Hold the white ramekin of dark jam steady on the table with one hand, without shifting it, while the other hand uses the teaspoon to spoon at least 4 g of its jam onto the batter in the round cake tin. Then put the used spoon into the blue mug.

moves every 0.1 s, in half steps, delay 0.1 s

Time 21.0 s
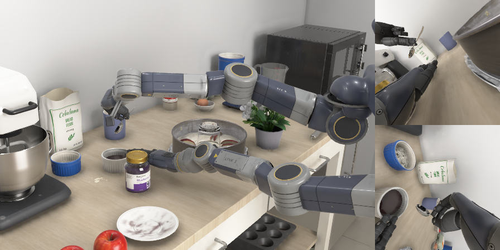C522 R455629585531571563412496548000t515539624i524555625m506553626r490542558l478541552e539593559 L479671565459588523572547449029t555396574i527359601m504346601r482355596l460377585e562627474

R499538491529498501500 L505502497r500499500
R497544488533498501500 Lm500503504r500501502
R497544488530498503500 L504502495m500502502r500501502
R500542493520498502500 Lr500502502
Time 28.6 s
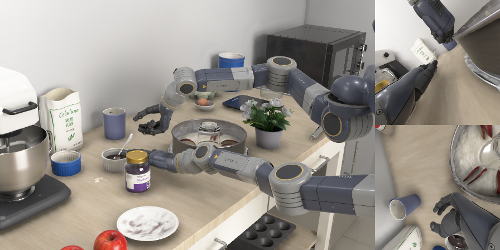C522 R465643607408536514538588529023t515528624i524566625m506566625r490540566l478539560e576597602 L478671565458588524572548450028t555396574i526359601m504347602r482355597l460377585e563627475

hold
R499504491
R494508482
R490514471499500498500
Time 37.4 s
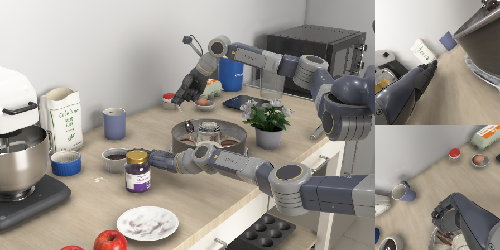C522 R494630627442567453490551585000t514540624i523551625m504552625r490543556l478542551e601597609 L478671565458588524572548450028t555396574i526359601m504347601r482355597l460377585e563627475

R515508498509500507500
Ri497487494 Lm501507508
R503500498
hold
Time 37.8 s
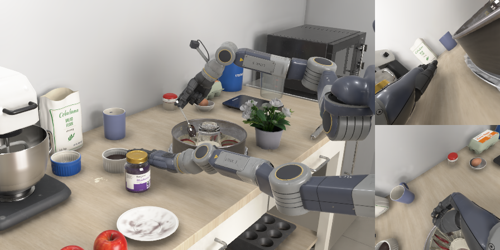C522 R497632627439567457488545588000t514540624i524550625m504552625r490543556l478542551e608598610 L478671565458588524572548450028t555396574i526359601m504347602r482355597l460377585e563627475

Lm501506507
hold
Ri494487494
hold
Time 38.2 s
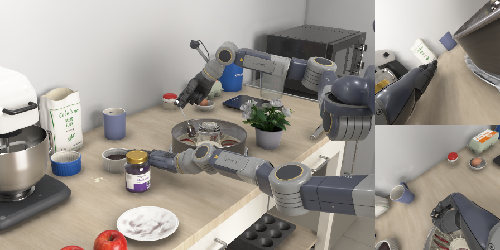C522 R497632627440567457489546588000t514540624i525549625m504552625r490543556l478542551e608598610 L478671565458588524572548450028t555396574i526359601m504346602r482355597l460377585e563627475

hold
Ri503489495
hold
hold
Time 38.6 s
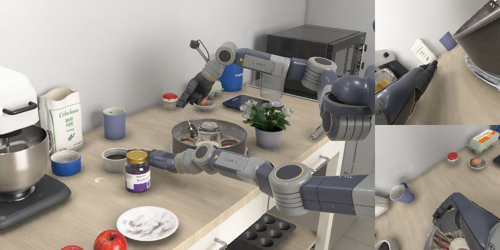C522 R497632627440567457489546588000t513540624i520552625m504551625r490543556l478542551e608598610 L478671565458588524572548450028t555396574i526359600m504346602r482355597l460377585e563627475

Ri499487495
hold
Rt501521491i497486494
hold
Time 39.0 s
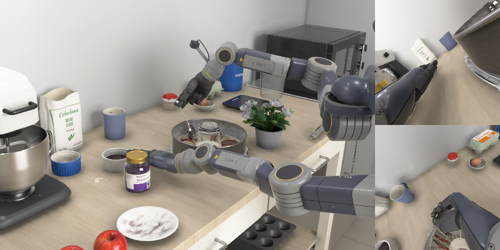C522 R497632627440567457489546588000t514540624i524550625m504551625r490543556l478542551e608598610 L478671565458588524572548450028t555396574i526359600m504346602r482355597l460377585e563627475

hold
Rt503521491i493487493 Lr501502503
Lm502507507
hold
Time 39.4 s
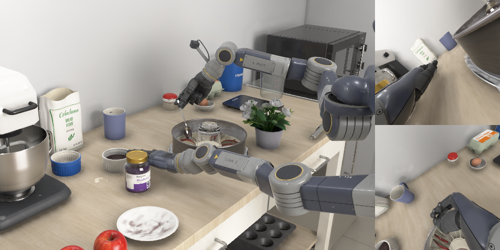C522 R497632627440567457489546588000t512540623i524548625m504552625r490543556l478542551e608598610 L478671565458588524572548450028t555396574i526359600m504346602r483355597l460377585e563627475

Rt505521491i498489495m501488493 Lr500501501
Ri499490496 Lm501506506
hold
Rt506521491i495487494m503487493 Lr499501502
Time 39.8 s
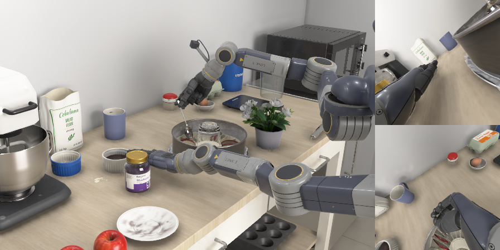C522 R497632627440567457489546588000t512540623i524549625m502551625r490543556l478542551e608598610 L478671565458588524572548450028t555396574i526359600m505347602r483355597l460377585e563627475

hold
hold
Ri496488494m499492496 Lr500503503
Rm498493497 Lr500504504
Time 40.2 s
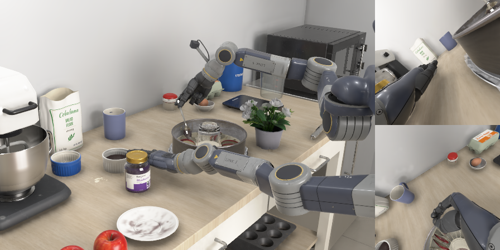C522 R497632627440567457489546588000t512540624i524548625m508552625r490543556l478542551e608598610 L478671565458588524572548450028t555396574i526359600m505347602r482355597l460377585e563627475

Lr500503503
Rt507522491i497489495m498490495 Lr500502502
Rt507518493i498492496m498491495 Lm500506507
Rt507515495i499494498m498492496
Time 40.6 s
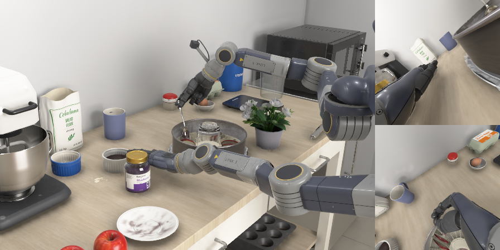C522 R497632627440567457489546588000t511540623i522548625m508553626r490543556l478542551e608598610 L478671565458588524572548450028t555396574i526359600m505347602r482355597l460377585e563627475

Rt507515495i499494497
Rt507515495i498493497m498491496
Ri497492496m499491495
Lm501506506
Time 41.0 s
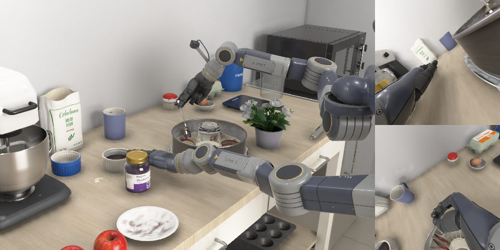C522 R497632627440567457489546588000t513540624i523550625m506553626r490543556l478542551e608598610 L478671565458588524572548450028t555396574i526359600m504347602r482355597l460377585e563627475

hold
hold
R496492498499500498500
R491482496493500497500t508515494i499492497
